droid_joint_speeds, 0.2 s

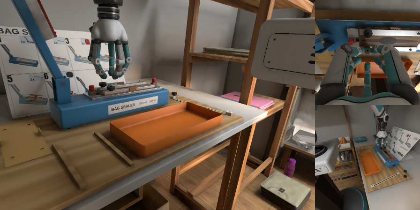R joints -24 38 97 0 46 165, 574 232 152, 0 -1 -100, -77 -64 1, 36, tips 0 -26 146, 25 -8 146, 15 21 146, -15 21 146, -24 -8 146. Torso joints 785. Base. Camera 34 494 264, 72 -61 -33, -63 -78 6

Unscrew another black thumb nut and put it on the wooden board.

[0.02, 0.05, 0.03, 0.07, -0.10, -0.03, 0.77, 0.000, 0.000, 0.000, 0.000, 0.000, 0.000, 0.000, 0.000, 0.000, 0.000, 0.000, 0.000, 0.000, 0.000, 0.000, 0.000, 0.000, 0.000, 0.00]
